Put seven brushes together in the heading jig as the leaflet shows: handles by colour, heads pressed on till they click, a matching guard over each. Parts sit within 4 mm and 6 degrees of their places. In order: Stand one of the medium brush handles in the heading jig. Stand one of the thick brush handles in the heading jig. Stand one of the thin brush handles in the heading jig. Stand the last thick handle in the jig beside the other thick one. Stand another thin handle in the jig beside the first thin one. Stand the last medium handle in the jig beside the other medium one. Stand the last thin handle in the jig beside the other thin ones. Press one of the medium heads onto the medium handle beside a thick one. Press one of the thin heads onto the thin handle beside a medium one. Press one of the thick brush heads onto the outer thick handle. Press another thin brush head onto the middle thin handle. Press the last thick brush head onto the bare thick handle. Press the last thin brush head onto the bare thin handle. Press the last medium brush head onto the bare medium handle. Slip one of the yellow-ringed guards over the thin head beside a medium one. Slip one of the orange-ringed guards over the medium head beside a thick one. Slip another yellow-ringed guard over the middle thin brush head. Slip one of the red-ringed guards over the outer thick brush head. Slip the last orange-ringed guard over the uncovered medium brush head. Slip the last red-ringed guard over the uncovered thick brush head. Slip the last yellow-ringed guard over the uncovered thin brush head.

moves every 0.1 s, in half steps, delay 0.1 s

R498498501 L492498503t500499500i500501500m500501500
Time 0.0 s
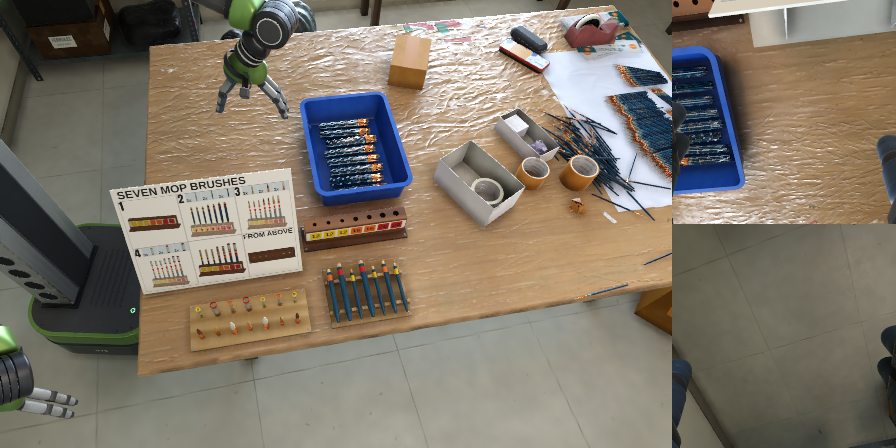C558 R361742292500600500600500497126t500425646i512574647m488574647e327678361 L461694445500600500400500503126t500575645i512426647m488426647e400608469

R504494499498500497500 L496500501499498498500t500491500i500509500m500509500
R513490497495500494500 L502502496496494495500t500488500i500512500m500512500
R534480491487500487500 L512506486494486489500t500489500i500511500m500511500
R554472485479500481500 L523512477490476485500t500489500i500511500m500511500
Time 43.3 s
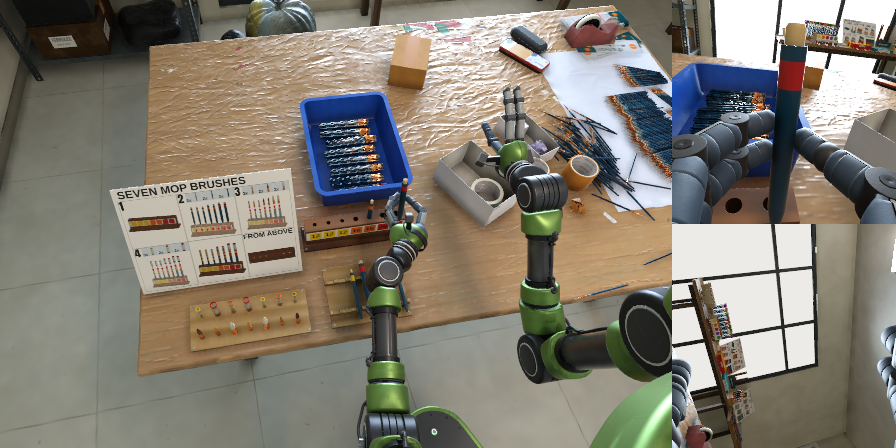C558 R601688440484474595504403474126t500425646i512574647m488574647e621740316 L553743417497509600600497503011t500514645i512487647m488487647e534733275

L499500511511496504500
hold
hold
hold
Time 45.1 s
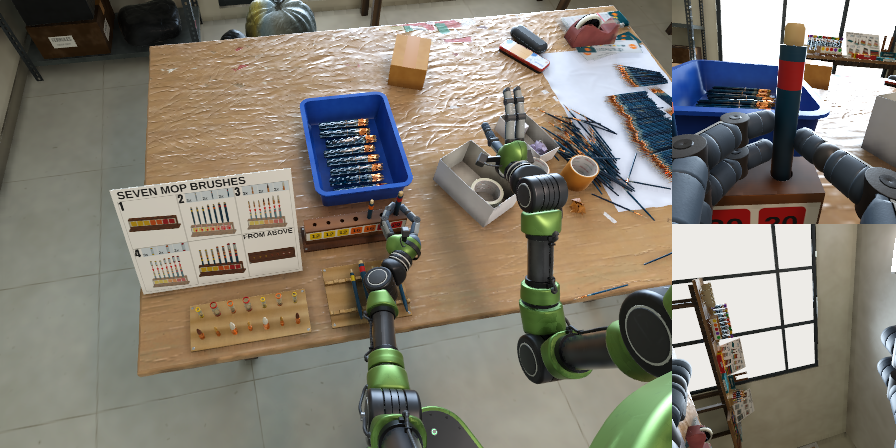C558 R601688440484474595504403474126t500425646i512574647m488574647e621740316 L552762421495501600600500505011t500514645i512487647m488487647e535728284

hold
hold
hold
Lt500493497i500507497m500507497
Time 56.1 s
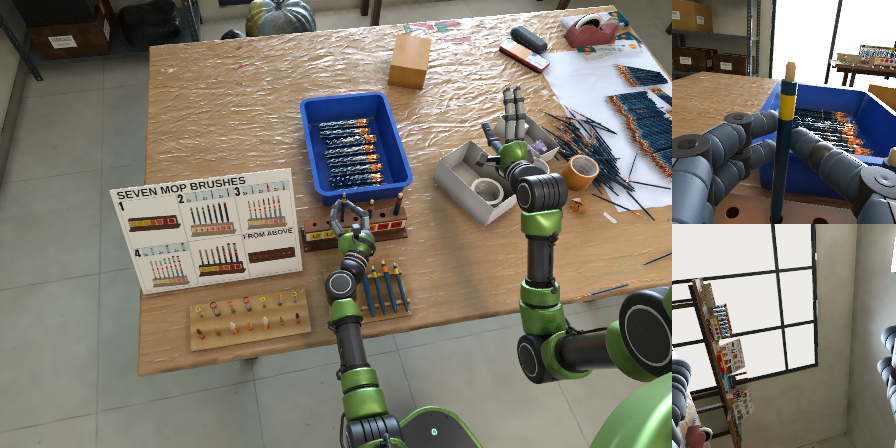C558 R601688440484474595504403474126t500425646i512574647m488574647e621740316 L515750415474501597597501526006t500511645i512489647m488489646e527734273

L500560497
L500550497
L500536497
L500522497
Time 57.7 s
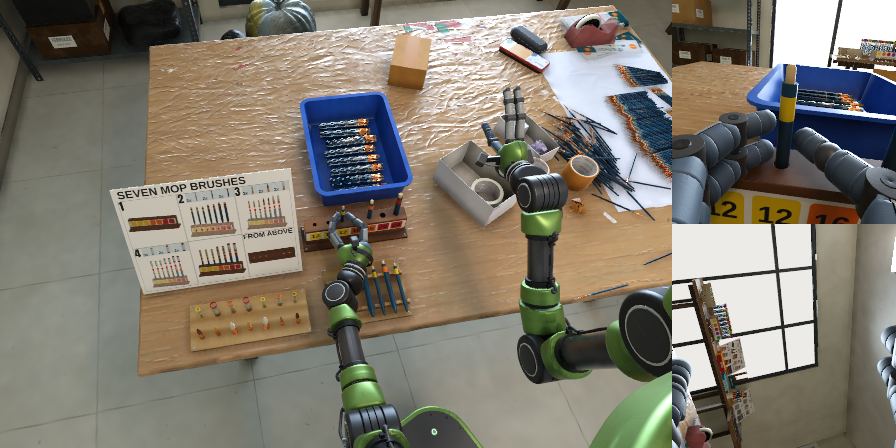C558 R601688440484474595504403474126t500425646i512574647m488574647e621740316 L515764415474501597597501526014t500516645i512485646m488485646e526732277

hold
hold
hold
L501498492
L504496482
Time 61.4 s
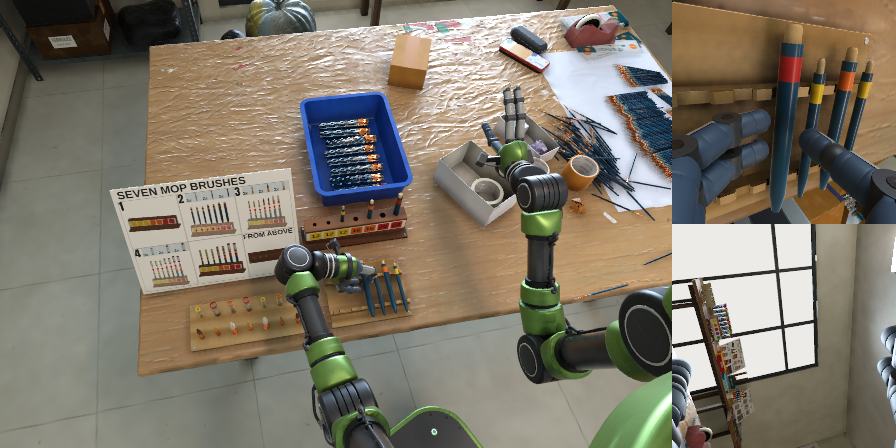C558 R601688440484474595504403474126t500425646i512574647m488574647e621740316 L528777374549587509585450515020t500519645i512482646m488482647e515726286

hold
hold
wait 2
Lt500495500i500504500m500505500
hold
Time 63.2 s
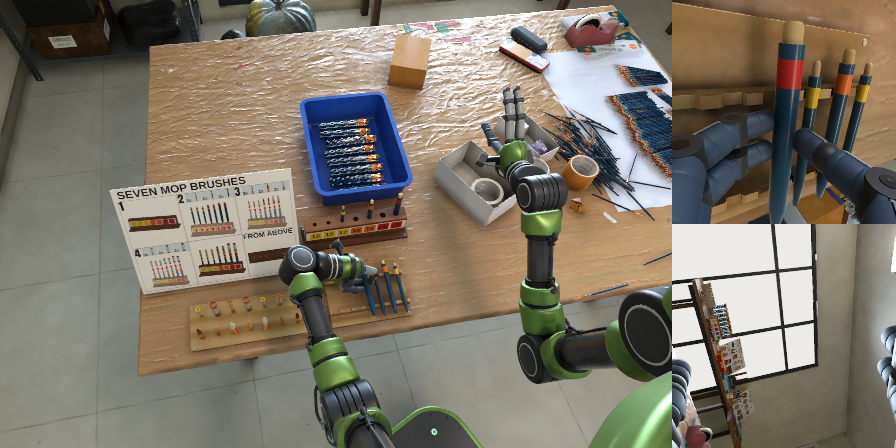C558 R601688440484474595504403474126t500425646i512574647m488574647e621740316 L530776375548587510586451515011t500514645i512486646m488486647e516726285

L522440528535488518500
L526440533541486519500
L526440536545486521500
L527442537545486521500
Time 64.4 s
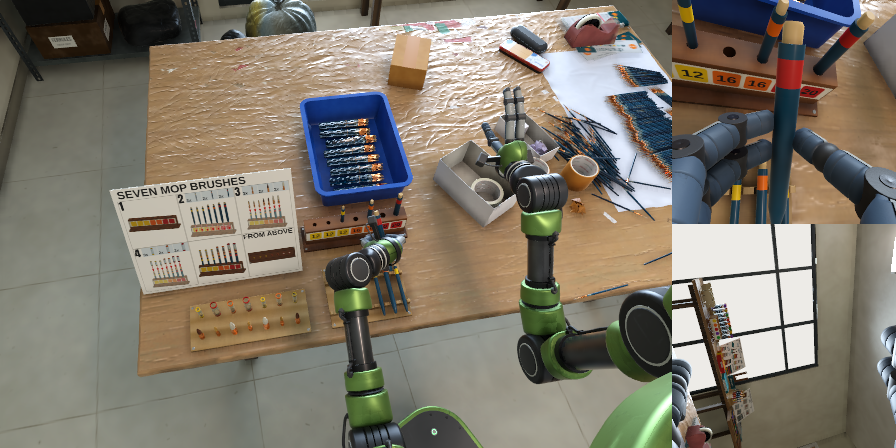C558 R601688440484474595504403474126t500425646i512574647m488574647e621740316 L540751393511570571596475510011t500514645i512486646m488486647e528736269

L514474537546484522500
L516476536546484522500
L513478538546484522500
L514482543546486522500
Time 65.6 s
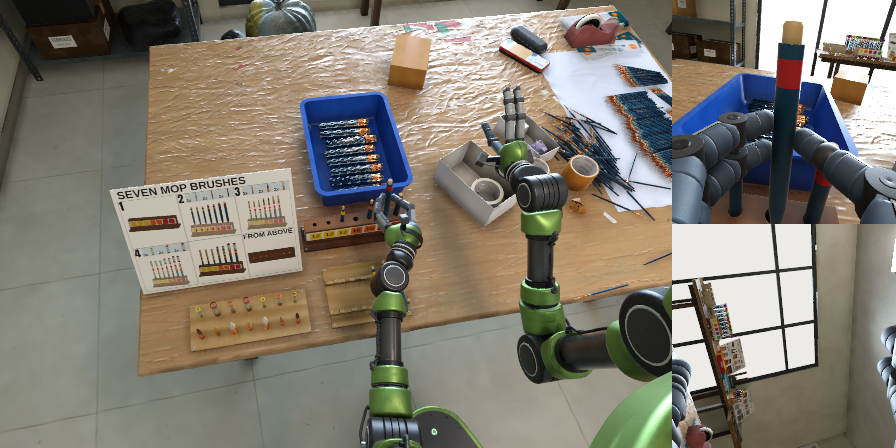C558 R601688440484474595504403474126t500425646i512574647m488574647e621740316 L544744418476505597597499524011t500514645i512486646m488486647e535734273

hold
hold
L499498498501500502500
hold
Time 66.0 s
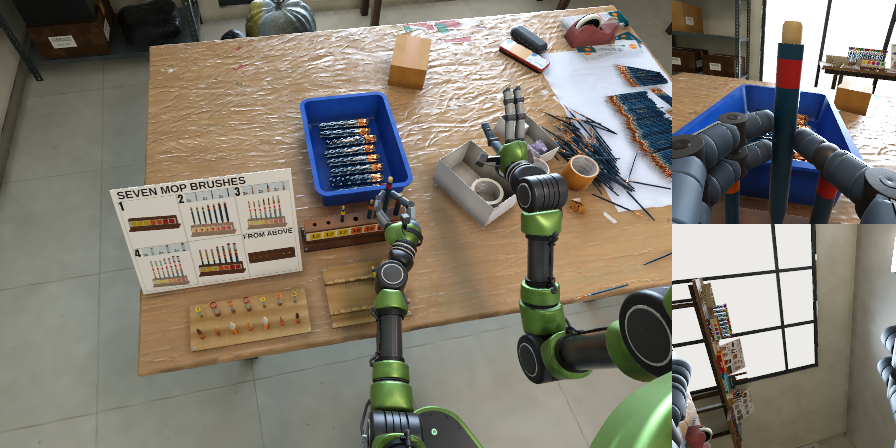C558 R601688440484474595504403474126t500425646i512574647m488574647e621740316 L544744419474500597597500526011t500514645i512486646m488486646e535733275

hold
hold
L500502497
L500506497
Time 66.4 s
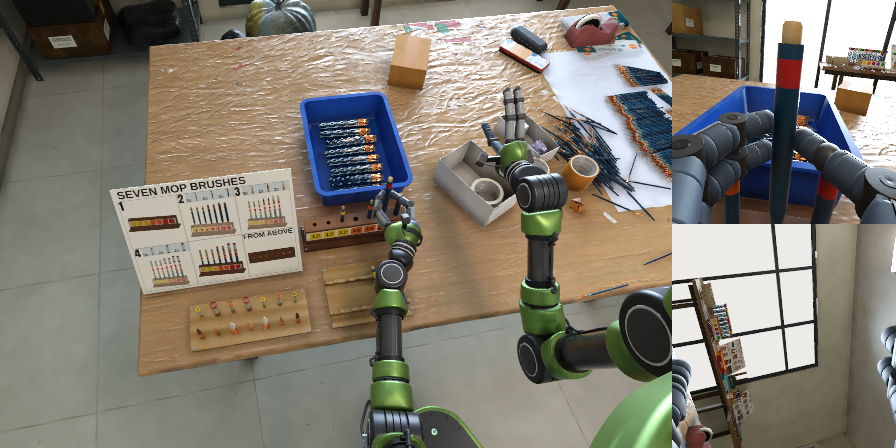C558 R601688440484474595504403474126t500425646i512574647m488574647e621740316 L544744419474500597597500526011t500514645i512486646m488486646e535733275

L500518497501500502500
L499530498
L499546498
L499556498
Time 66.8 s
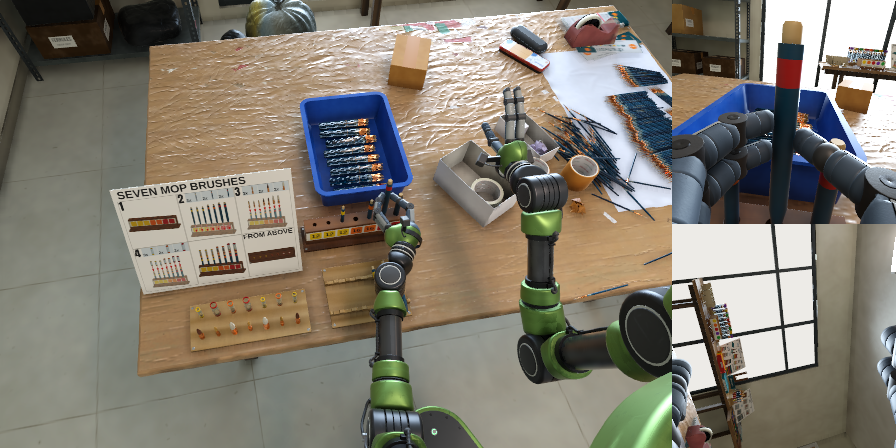C558 R601688440484474595504403474126t500425646i512574647m488574647e621740316 L544747420474499597597501526011t500514645i512486646m488486646e535733276

L499564498
L500564497
L499558496
L499550496
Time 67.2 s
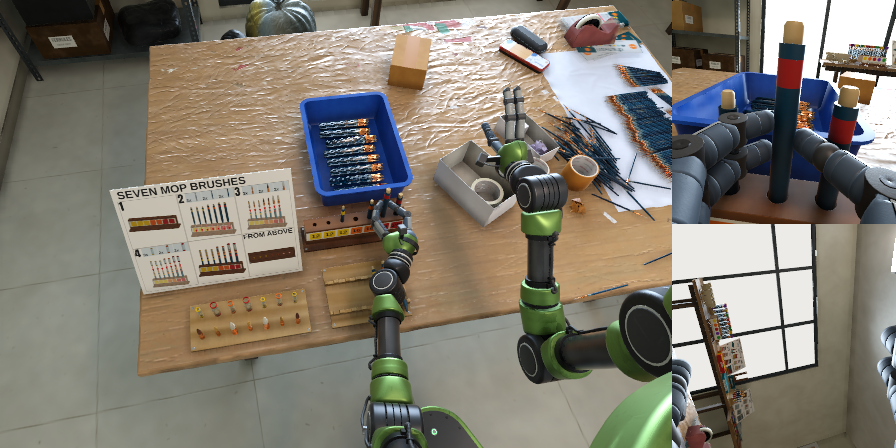C558 R601688440484474595504403474126t500425646i512574647m488574647e621740316 L544757420474499597597501526011t500514645i512486646m488486646e535732278

L499534498
L499522498
L499512498498500501500
hold
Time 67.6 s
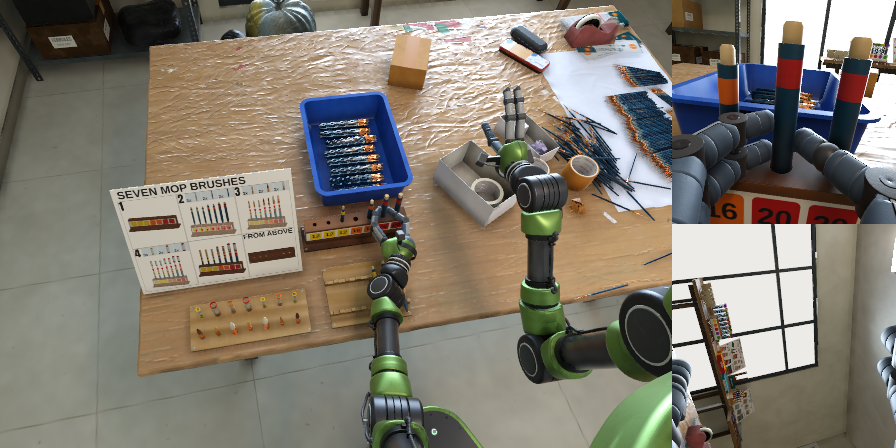C558 R601688440484474595504403474126t500425646i512574647m488574647e621740316 L544763420474499597597501526011t500514645i512486646m488486646e536730281

hold
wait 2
Lt500496499i500504499m500505499
Lt500499500i500501500m500501500
Lt500501500i500498500m500498500
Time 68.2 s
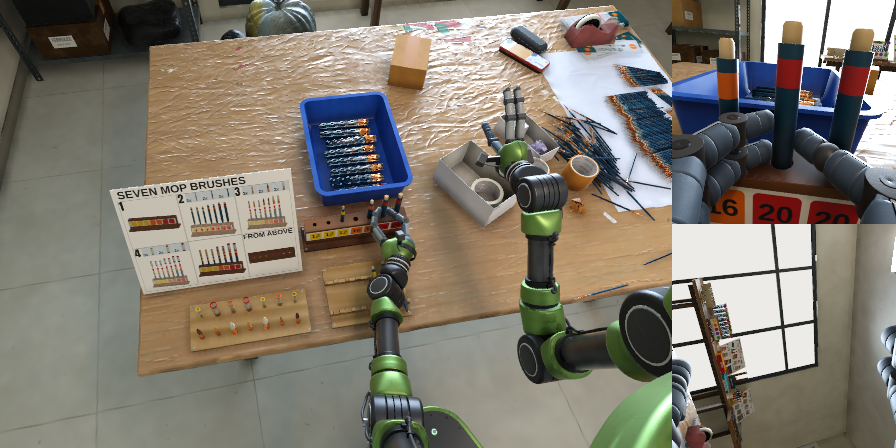C558 R601688440484474595504403474126t500425646i512574647m488574647e621740316 L544764420474500597597502526011t500514645i512486646m488486646e536730282

Lt500502500i500497500m500497500
hold
hold
Li500500499
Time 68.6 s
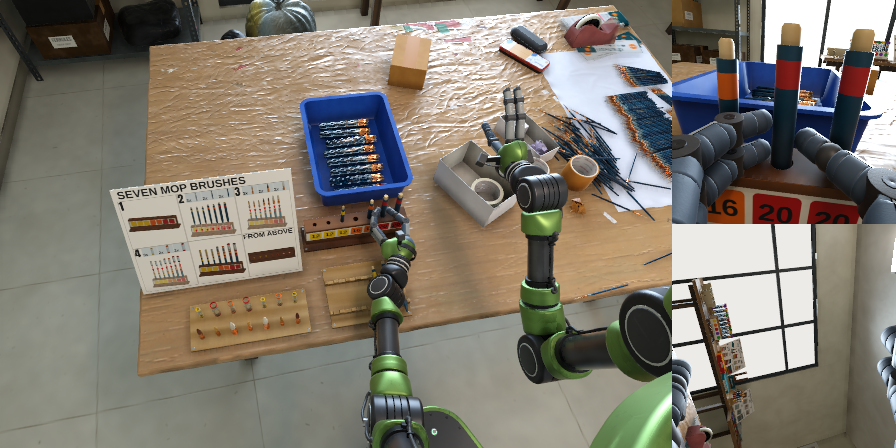C558 R601688440484474595504403474126t500425646i512574647m488574647e621740316 L544764420474500597597502526016t500516645i512483646m488484647e536730282

hold
L501496492
L502496486
L504494473t500501500i500500501
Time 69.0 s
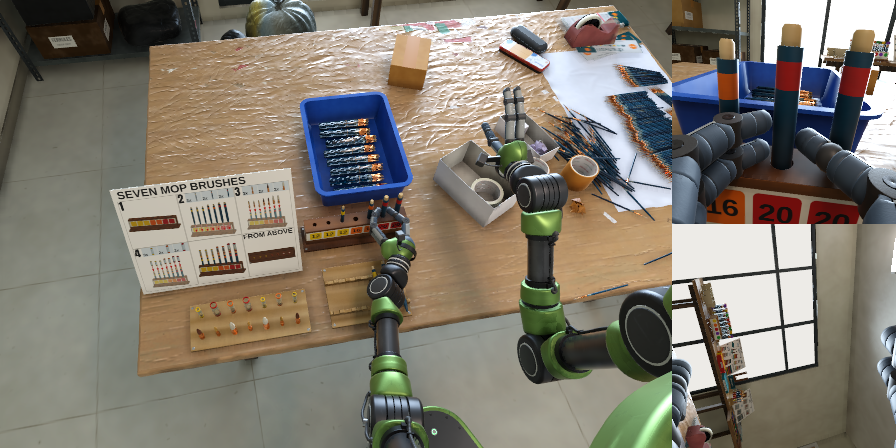C558 R601688440484474595504403474126t500425646i512574647m488574647e621740316 L544764419474500597597502526017t500517645i512483645m488483647e536730281

L506492457499500498500t500502500i500499501
L505486445493504495500m500499500
L500480439484506490500
L492478442474508487500t500501500
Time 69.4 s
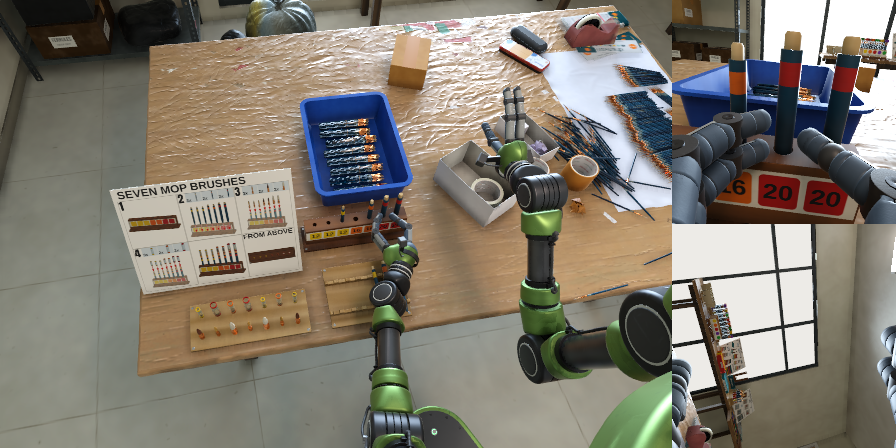C558 R601688440484474595504403474126t500425646i512574647m488574647e621740316 L545763413475502597597501525019t500518645i512483646m488483647e536733274

L486478447466510483500
L483482452459512481500
L480484455455512479500
L478486453454512478500
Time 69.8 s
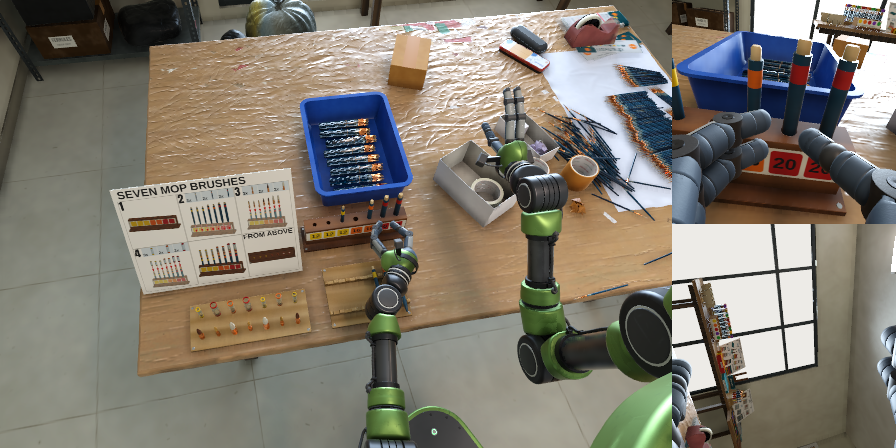C558 R601688440484474595504403474126t500425646i512574647m488574647e621740316 L544760405483521596598496519020t500519645i512483646m488482647e534737263

L477486455454512478500
L478488453454512478500
L480486455454512478500
L480486455454512478500
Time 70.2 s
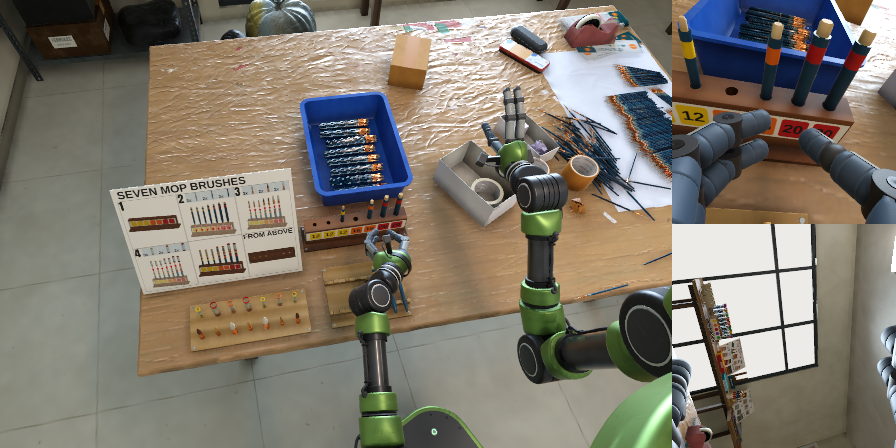C558 R601688440484474595504403474126t500425646i512574647m488574647e621740316 L541758398493546589598488514020t500519645i512483646m488482647e532738260

L479488458454514478500
L480494459454514478500
L482502461454514478500
L483510462455514479500
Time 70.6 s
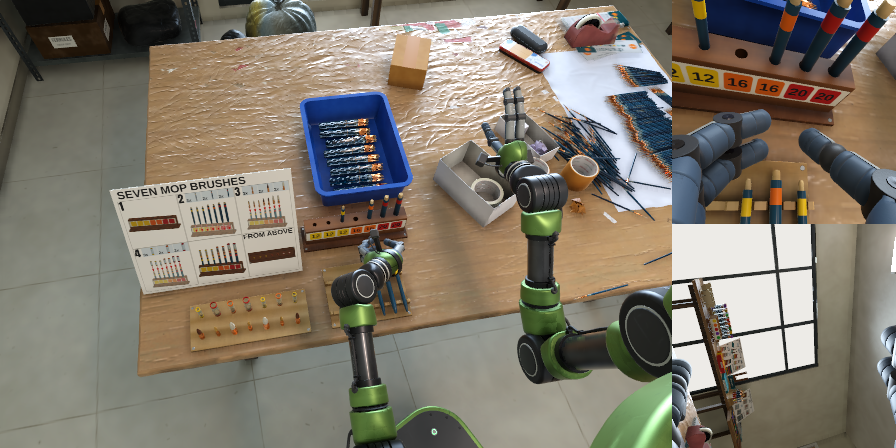C558 R601688440484474595504403474126t500425646i512574647m488574647e621740316 L538758391506566575597478511020t500519645i512483646m488482647e529738262

L483516465455514479500
L484520467454514478500
L482522468454514478500
L484524467454514478500
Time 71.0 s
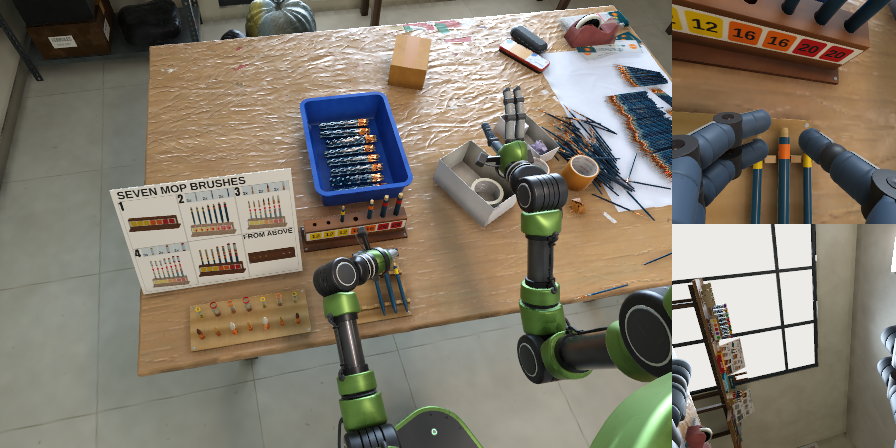C558 R601688440484474595504403474126t500425646i512574647m488574647e621740316 L536761386520581555595469510020t500519645i512483646m488482647e526736268

L483524465455514479500
L483524465454514478500
L481524467454514478500
L485526468457514478500
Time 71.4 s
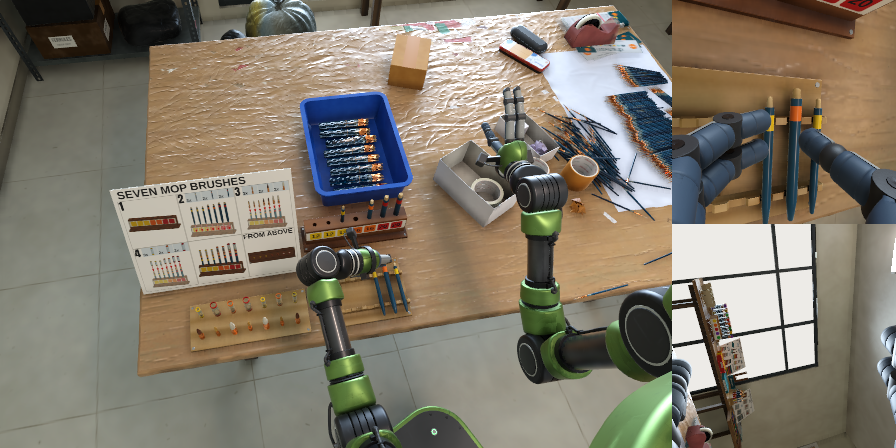C558 R601688440484474595504403474126t500425646i512574647m488574647e621740316 L533765380534588532591460512020t500519645i512483646m488482647e522732276

L492528473462512481500
L498530478470510485500
L502528486480506491500
L504522492489504496500
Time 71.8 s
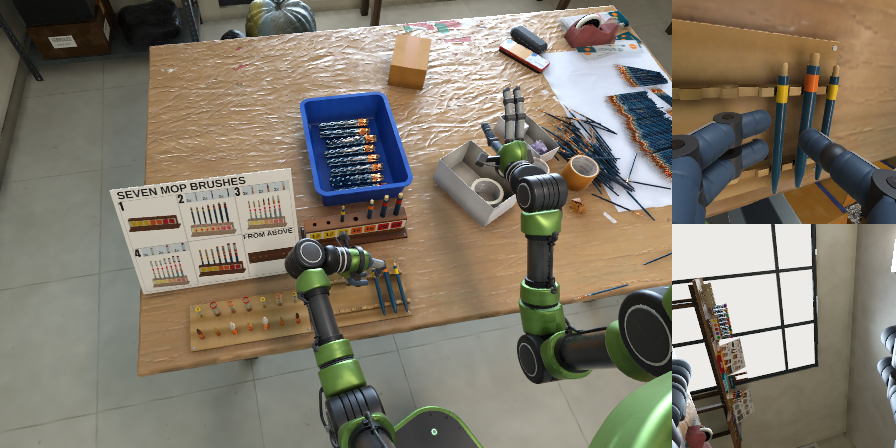C558 R601688440484474595504403474126t500425646i512574647m488574647e621740316 L532770376545588512587454515020t500519645i512483646m488482647e518728283

hold
hold
hold
hold
L503504498t500499500m500501500
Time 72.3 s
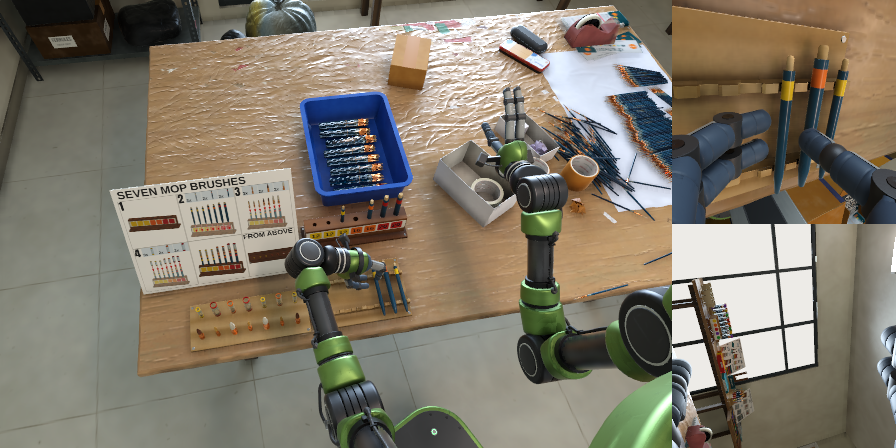C558 R601688440484474595504403474126t500425646i512574647m488574647e621740316 L533772375546588508587453515020t500519645i512483646m488482647e518726285

L504510499t500496499i500503499m500504499
L510520500t500499500i500501500m500501500
L516526500t500495499i500504499m500504499
L518532501t500499500i500500501m500501500
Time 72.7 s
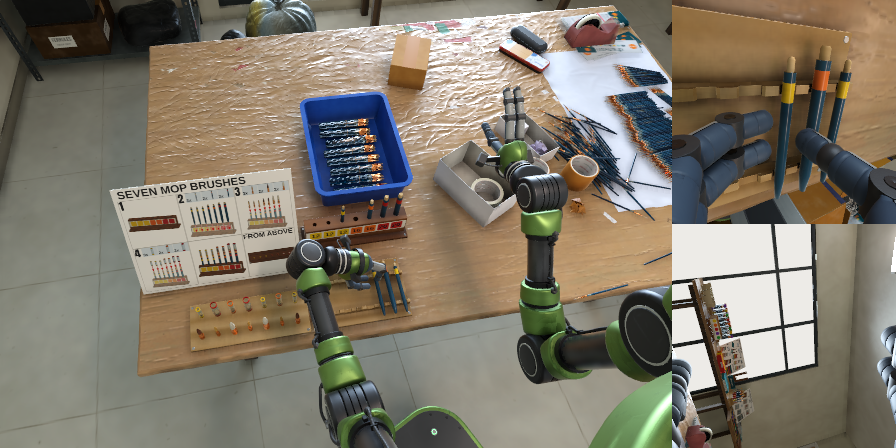C558 R601688440484474595504403474126t500425646i512574647m488574647e621740316 L534774375546588508587453515016t500517645i512484646m488484646e518726285

L518532501t500495499i500503499m500504499
L516528500t500501501i500500501m500499501
L513520500500498500500
L507512499
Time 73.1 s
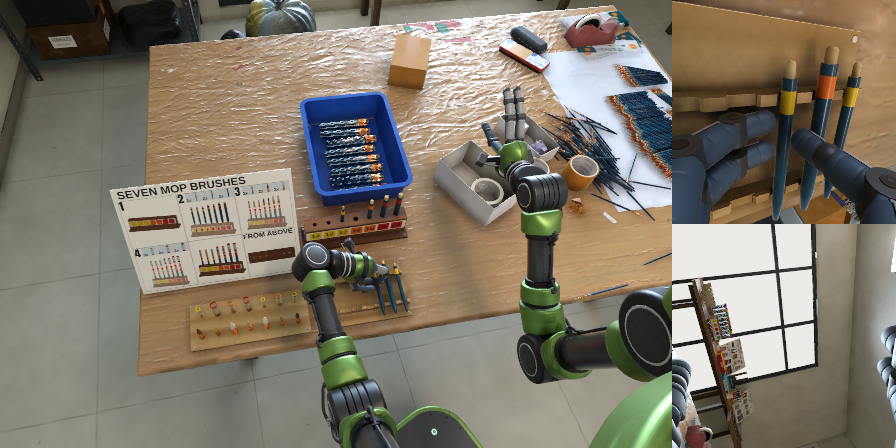C558 R601688440484474595504403474126t500425646i512574647m488574647e621740316 L537779376546588508587453515012t500514645i512485646m488486646e519726286

hold
Lt500501500
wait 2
Lt500495500i500506500m500506500
hold
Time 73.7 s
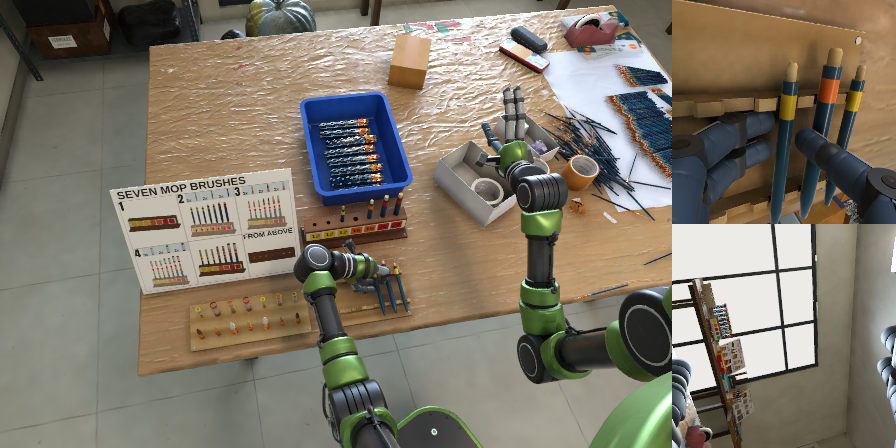C558 R601688440484474595504403474126t500425646i512574647m488574647e621740316 L537780376546588508587453516015t500516645i512485647m488485647e519726286

Lt500495500i500506500m500506500
Lt500499499i500501499m500502499
Lt500495498i500504498m500504498
Lt500491496i500507497m500507497
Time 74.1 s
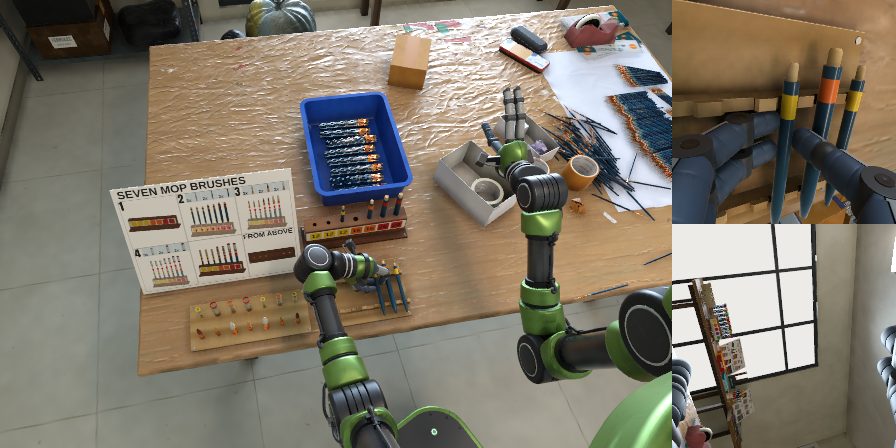C558 R601688440484474595504403474126t500425646i512574647m488574647e621740316 L537780376546588508587453516008t500513646i512489647m488489648e519726286

Lt500489495i500509496m500509496
hold
L500494497
L500486497
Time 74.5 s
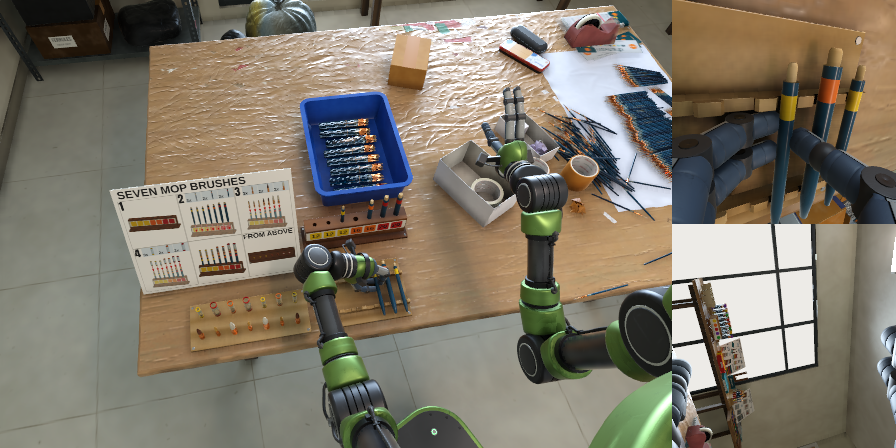C558 R601688440484474595504403474126t500425646i512574647m488574647e621740316 L537780376546588508587453516005t500512645i512490646m488489647e519726286

L497474500504500502500
L492458503508498504500
L483448508516496508500
L476440514527492512500
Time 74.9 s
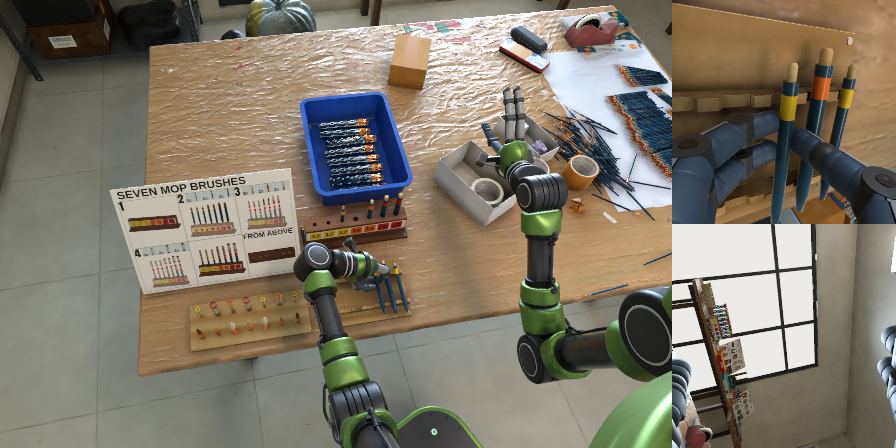C558 R601688440484474595504403474126t500425646i512574647m488574647e621740316 L537777376545589510587454515005t500512645i512490646m488490647e519727285

L469440519536490517500
L465438523542488520500
L461438525543486522500
L460440527545486521500
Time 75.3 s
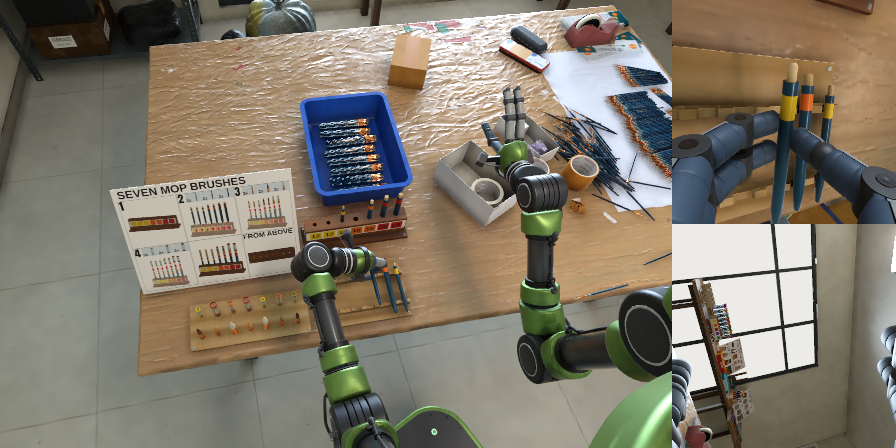C558 R601688440484474595504403474126t500425646i512574647m488574647e621740316 L532768380537589526590458512005t500512645i512490646m488490647e520730280

L461442525545486521500
L463442527546486522500
L463442527546486522500
L460446527546486522500
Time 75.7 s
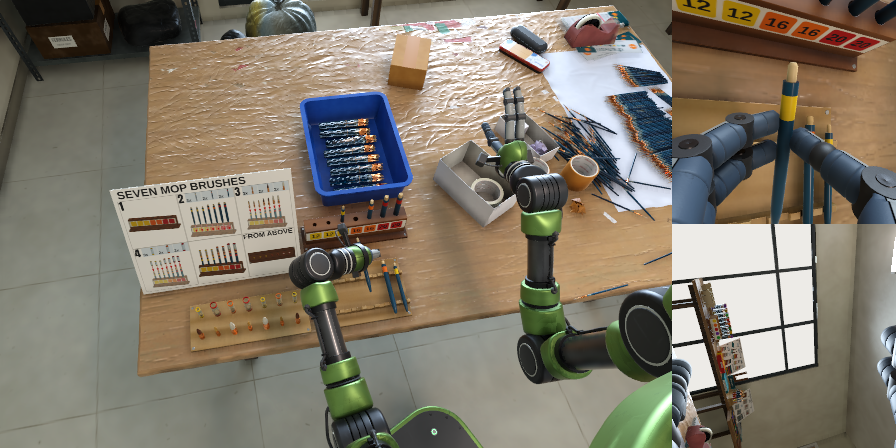C558 R601688440484474595504403474126t500425646i512574647m488574647e621740316 L526759385524583550594467510005t500512645i512490646m488490647e521733274

L458450528545486521500
L457458526545484521500
L456466528546484522500
L457472526546486522500
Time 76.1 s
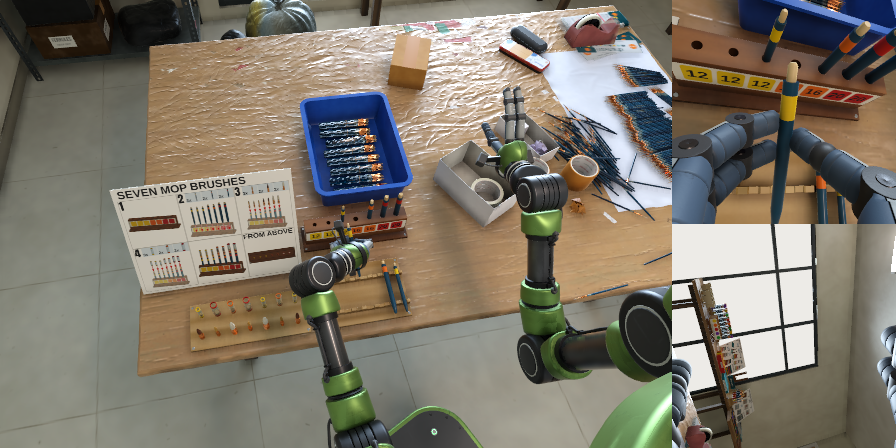C558 R601688440484474595504403474126t500425646i512574647m488574647e621740316 L519751390510571570596476511005t500512645i512490646m488490647e522735269

L456474528546486522500
L457474529546486522500
L458478531546486522500
L465482536546486522500
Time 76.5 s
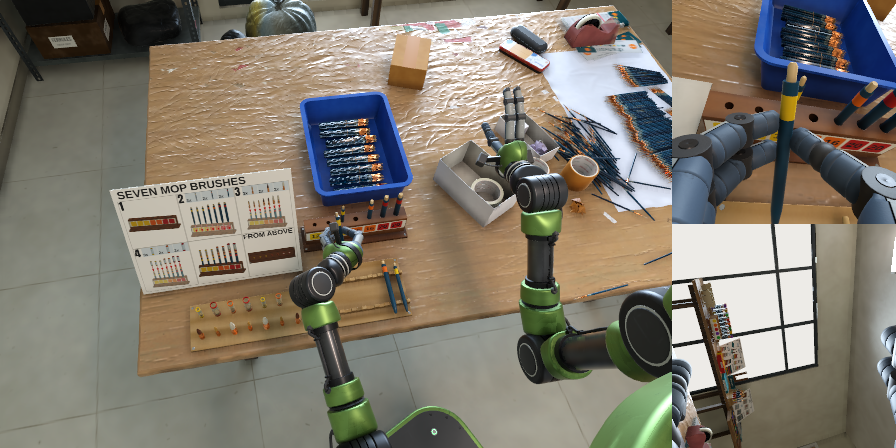C558 R601688440484474595504403474126t500425646i512574647m488574647e621740316 L512746395496552586598485514005t500512645i512490646m488490647e523737264

L474488541546486522500
L486494550546486522500
L494500556545486521500
L499504560545486521500
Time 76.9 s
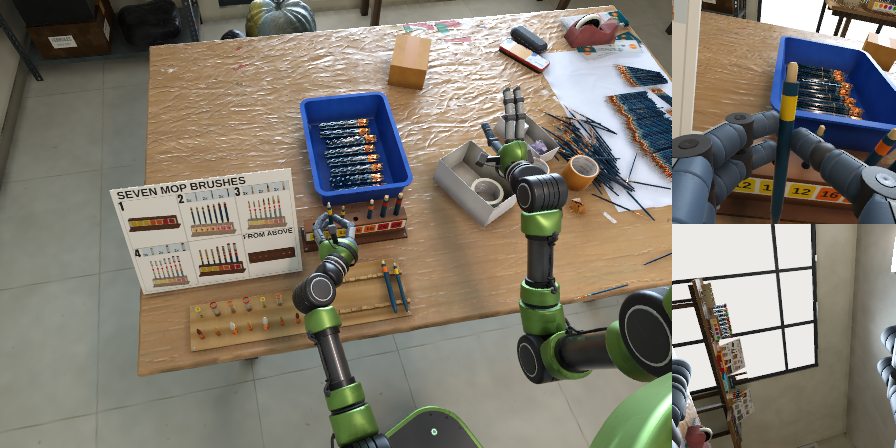C558 R601688440484474595504403474126t500425646i512574647m488574647e621740316 L507743402485528595598493518005t500512645i512490646m488490647e524737264

L501506553538486519500
L501506540530490515500
L500502526519492511500
hold
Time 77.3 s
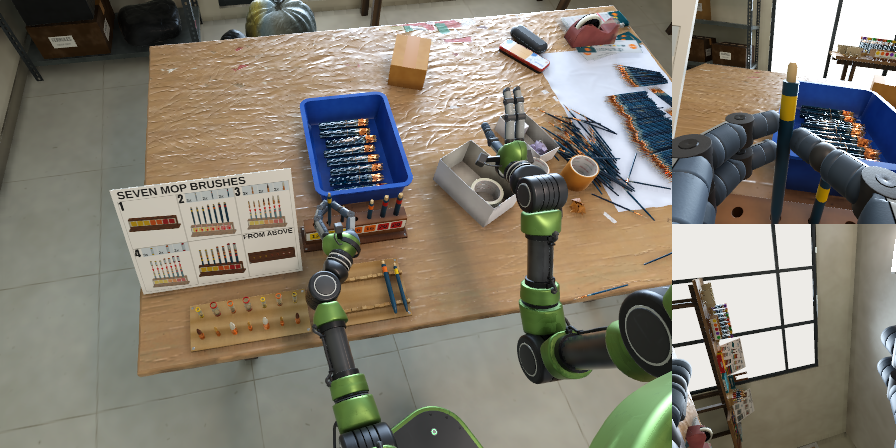C558 R601688440484474595504403474126t500425646i512574647m488574647e621740316 L506744411476505597597499524005t500512645i512490646m488490647e524735269

hold
hold
hold
hold
L499502498502500499500
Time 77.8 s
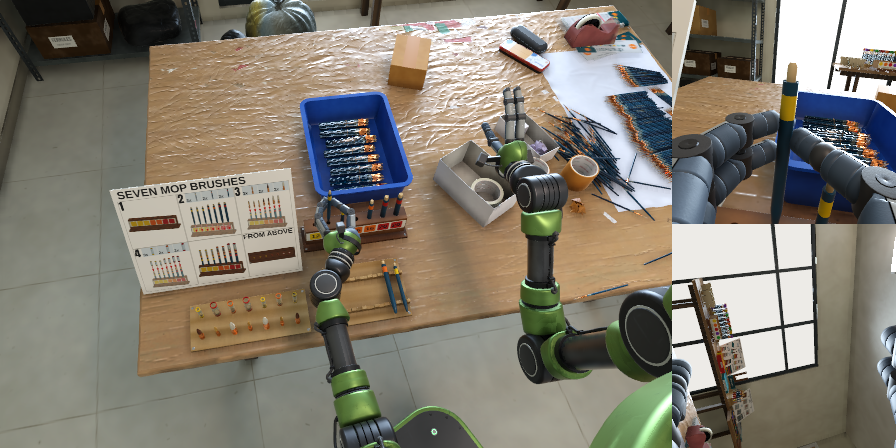C558 R601688440484474595504403474126t500425646i512574647m488574647e621740316 L506744413474500597597500526005t500512645i512490646m488490647e524734271

L499506498
L499520498
L500532497
L500548497
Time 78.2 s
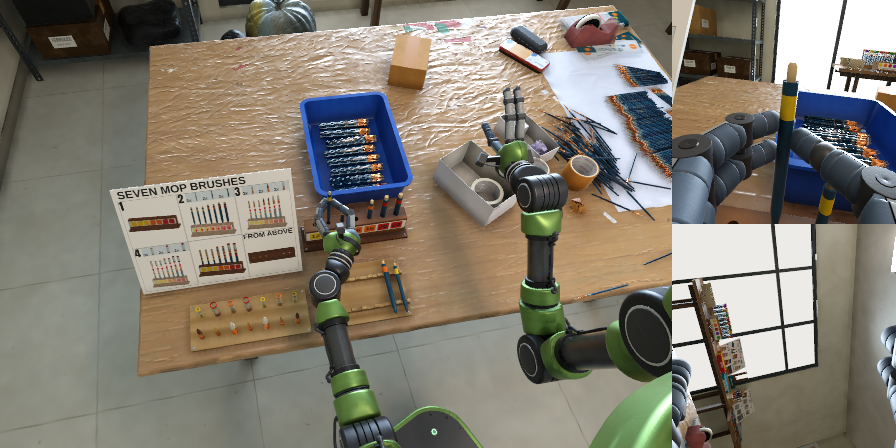C558 R601688440484474595504403474126t500425646i512574647m488574647e621740316 L506745413474500597597500526005t500512645i512490646m488490647e524734271

L500556497
L500562497
L499564498
L499558498
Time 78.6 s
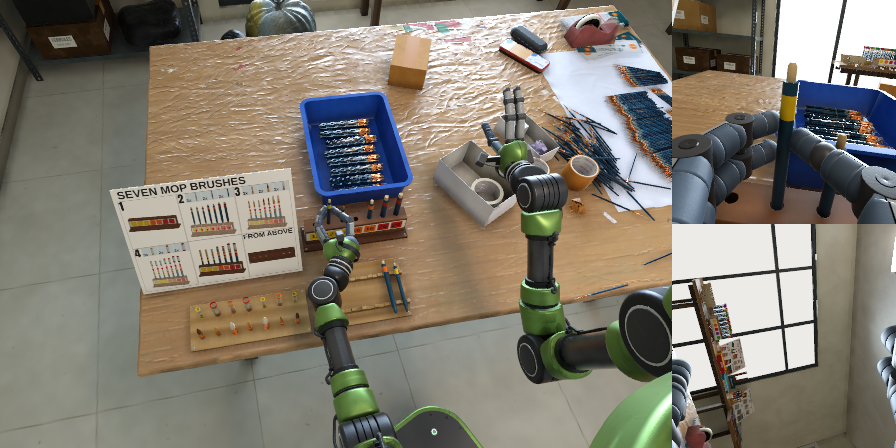C558 R601688440484474595504403474126t500425646i512574647m488574647e621740316 L506755413474500597597500526005t500512645i512490646m488490647e524734273

L499550498
L500536497
L500522497
L500510497
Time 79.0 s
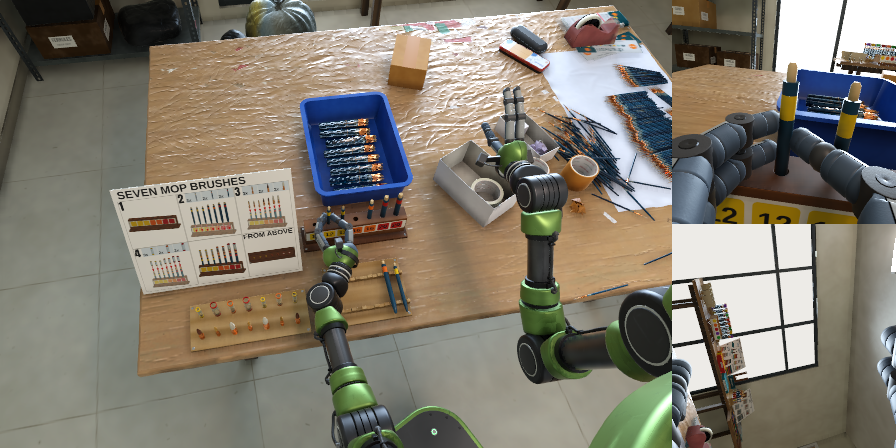C558 R601688440484474595504403474126t500425646i512574647m488574647e621740316 L506762413474500597597500526005t500512645i512490646m488490647e523732276

hold
hold
hold
Lt500493498i500506498m500507498
Lt500498499i500502499m500502499
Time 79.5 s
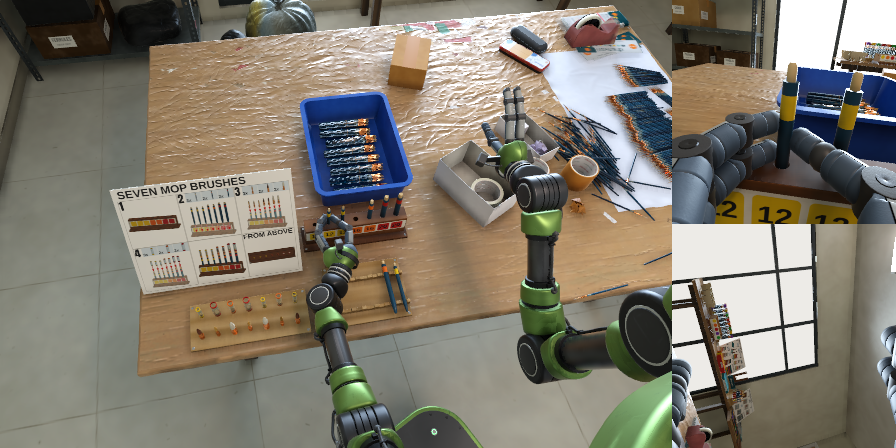C558 R601688440484474595504403474126t500425646i512574647m488574647e621740316 L506763413474500597597500526005t500512645i512490646m488490647e523732276

Lt500501500i500499500m500499500
Lt500502500i500498500m500498500
Lt500503500i500497500m500497500
Lt500503500i500497500m500497500
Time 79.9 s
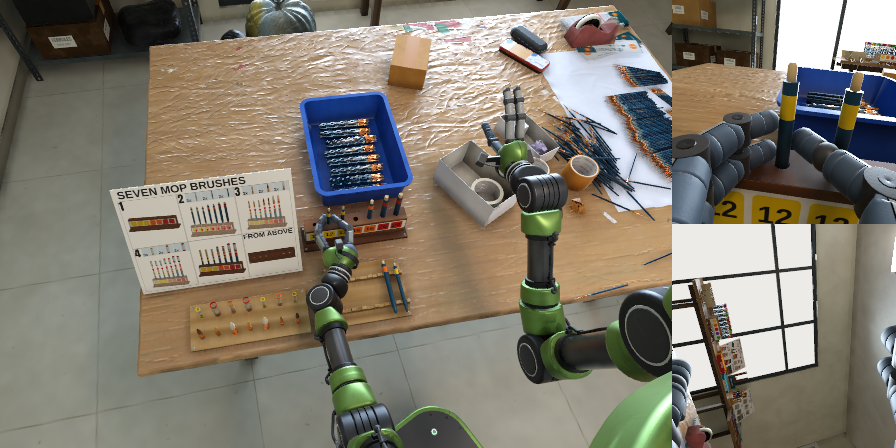C558 R601688440484474595504403474126t500425646i512574647m488574647e621740316 L506763413474500597597500526009t500514645i512488647m488488647e523732276

Li500496500m500496500
hold
Lt500501500
L501498492
L504496482
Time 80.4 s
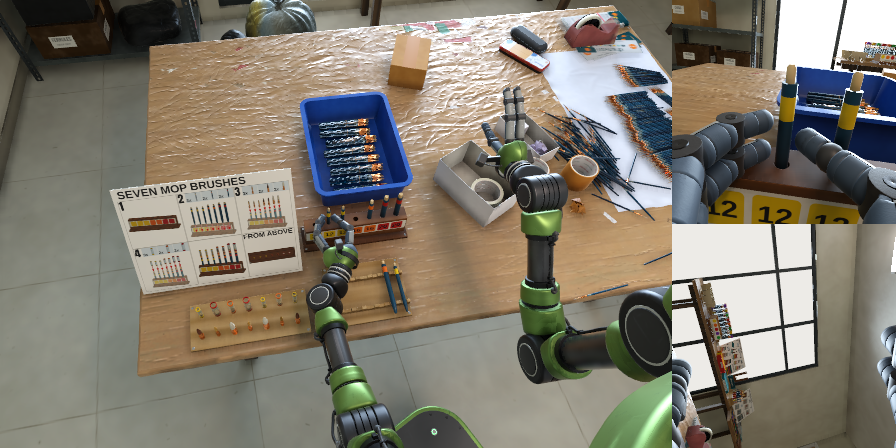C558 R601688440484474595504403474126t500425646i512574647m488574647e621740316 L506764413474500597597500526016t500517645i512484647m488484647e523732276

L508492465499502498500t500501500
L511486450498502497500
L516482444488506492500
L519480444478508489500
